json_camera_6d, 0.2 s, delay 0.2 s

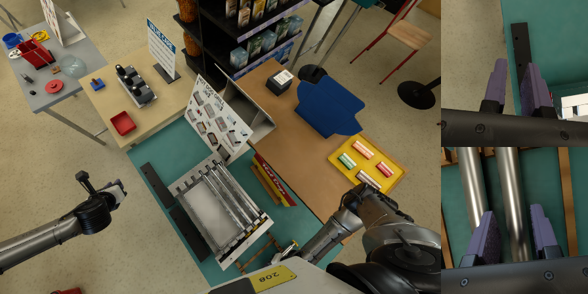R 217 545 748, -46 62 64, -60 -75 29, 36. L -391 145 632, -24 -25 94, 92 -36 14, 20. Base. Head -17 69. Camera 941, 0 -36 -93
{"right": {"position": [0.217, 0.545, 0.748], "rotation": [-0.654, 0.251, -0.714, -0.600, -0.747, 0.287], "gripper": 0.036}, "left": {"position": [-0.391, 0.145, 0.632], "rotation": [-0.304, -0.898, -0.317, 0.922, -0.361, 0.138], "gripper": 0.020}, "base": [0.000, 0.000, 0.000], "head": [-0.299, 1.202]}

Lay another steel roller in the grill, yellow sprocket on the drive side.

{"right": {"position": [0.210, 0.556, 0.763], "rotation": [-0.654, 0.252, -0.713, -0.600, -0.746, 0.287], "gripper": 0.000}, "left": {"position": [-0.391, 0.145, 0.632], "rotation": [-0.304, -0.898, -0.317, 0.922, -0.361, 0.137], "gripper": 0.020}, "base": [0.000, 0.000, 0.000], "head": [-0.300, 1.201]}
